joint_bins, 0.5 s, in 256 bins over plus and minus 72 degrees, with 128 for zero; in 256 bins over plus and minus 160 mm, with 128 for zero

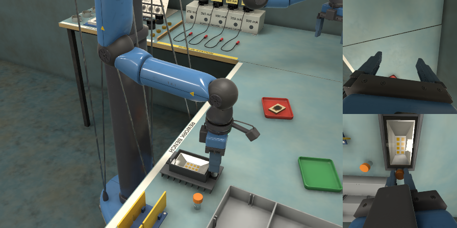R joints -2 -12 102 0 -90 163, 355 -208 70, 0 0 -100, -32 95 0, 23. L joints 42 23 83 1 -103 -148, 456 548 204, 4 2 -100, 96 -28 4, 94. Torso joints 831. Base. Camera 634 -848 712, -45 69 -57, 83 55 0

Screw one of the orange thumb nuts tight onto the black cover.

128 128 128 128 128 133 93 128 128 128 128 128 128 255 128 128 128 128
